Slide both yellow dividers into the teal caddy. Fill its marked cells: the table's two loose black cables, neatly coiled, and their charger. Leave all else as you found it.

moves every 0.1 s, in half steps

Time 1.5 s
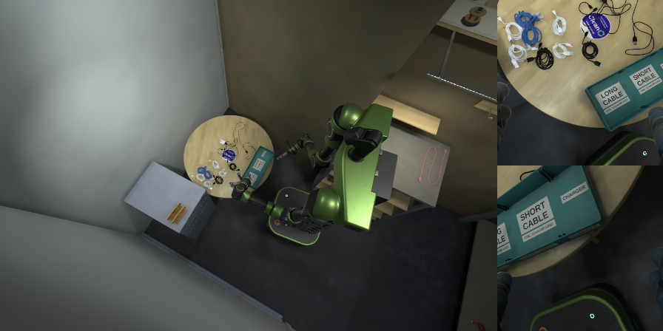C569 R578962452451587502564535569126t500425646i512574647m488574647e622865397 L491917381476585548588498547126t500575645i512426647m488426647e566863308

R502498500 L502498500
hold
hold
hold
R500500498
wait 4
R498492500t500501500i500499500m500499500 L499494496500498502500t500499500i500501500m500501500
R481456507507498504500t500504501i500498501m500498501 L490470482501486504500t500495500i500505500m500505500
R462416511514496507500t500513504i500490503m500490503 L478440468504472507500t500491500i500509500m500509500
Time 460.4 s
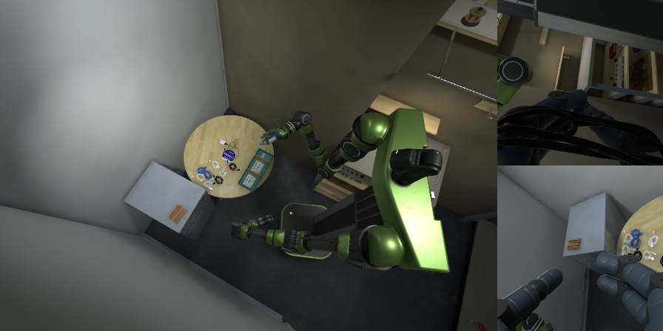C569 R525798400419557488525553581031t500475645i512524647m488524647e621830372 L539879309588503548502599490000t500503645i512498646m488498647e563816268

L480444519549378482500
L477436516548378493500
L474430510539378509500
L473428506526378525500
L474428502505378538500
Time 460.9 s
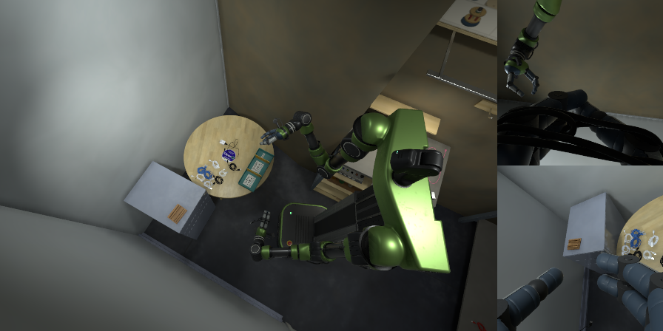C569 R525798400419557488525553581031t500475645i512524647m488524647e621830372 L532866314523479595495597523000t500503645i512498646m488498647e601830258

L475430498483382543500
L478436493468392538500
L479442489459406534500
L482450486459420528500
L487456487465434525500
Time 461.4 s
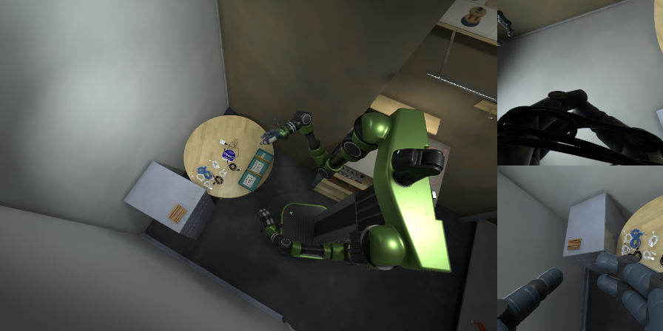C569 R525798400419557488525553581031t500475645i512524647m488524647e621830373 L525855313456497590463592486000t500503645i512498646m488498647e640826255

L490462486473446523500
L493466487477454524500
L493470489481460525500
L496476493484464528500
L496480493485466532500
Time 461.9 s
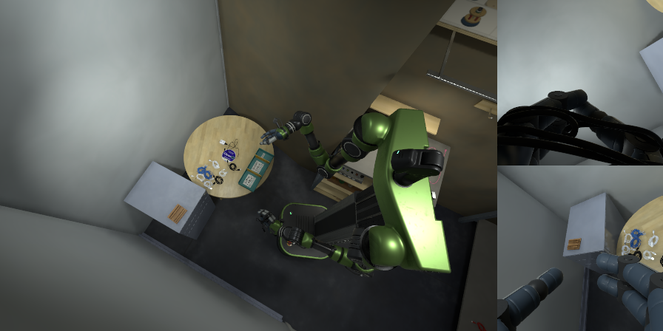C569 R525798400419557488525553581031t500475645i512524647m488524647e621830373 L522849311429502571459580457000t500503645i512498646m488498647e646823242

L498484492484468535500
L496484491477466540500
L496486491466462547500
L494484491459460553500
L498484492467468543500
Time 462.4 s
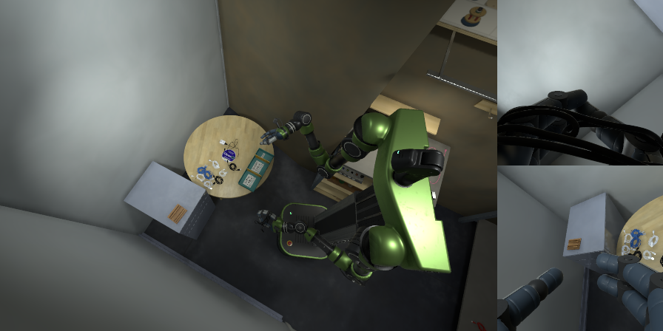C569 R525798400419557488525553581031t500475645i512524647m488524647e621830372 L521847309415491552453556432000t500503645i512498646m488498647e638824234

hold
hold
L502498500
hold
hold
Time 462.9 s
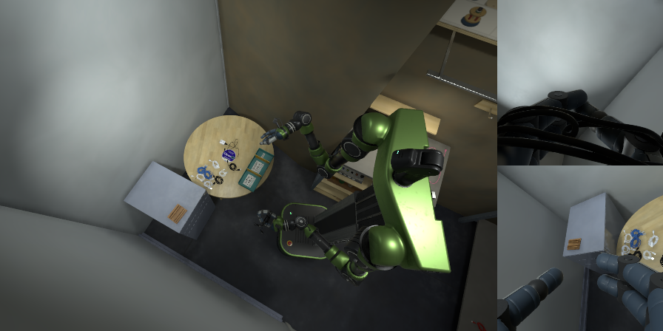C569 R525798400419557488525553581031t500475645i512524647m488524647e621830372 L520845308412486546453545424000t500503645i512498646m488498647e634825234

hold
hold
hold
hold
hold
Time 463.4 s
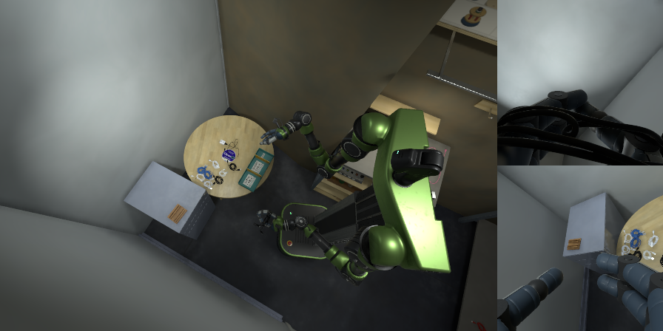C569 R525798400419557488525553581031t500475645i512524647m488524647e621830372 L520845308412486546453545424000t500503645i512498646m488498647e634825234

hold
hold
hold
hold
hold
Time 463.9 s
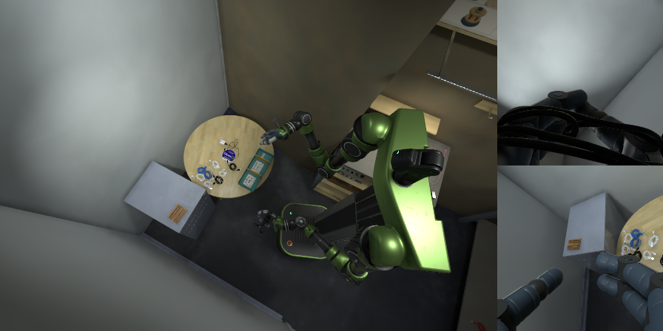C569 R525798400419557488525553581031t500475645i512524647m488524647e621830372 L520845308412486546453545424000t500503645i512498646m488498647e634825234

hold
L480466486494494501500
L459432473488488501500
L442404462482484500500
L439398459482484500500
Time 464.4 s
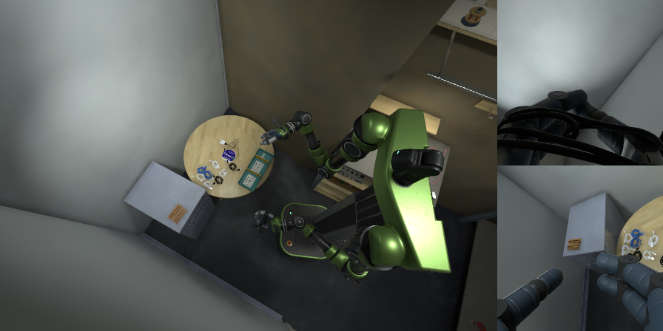C569 R525798400419557488525553581031t500475645i512524647m488524647e621830372 L516839306411487543456542421000t500503645i512498646m488498647e635825237

L437398459482484500500
L437396459482482502500
L437396459482482502500
L442402462482484502500
L459430473488488501500
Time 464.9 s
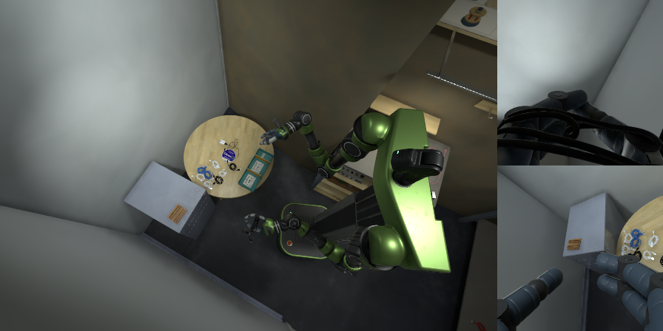C569 R525798400419557488525553581031t500475645i512524647m488524647e621830372 L501816297406492533466529410000t500503645i512498646m488498647e630828246

hold
hold
hold
L503498497
hold
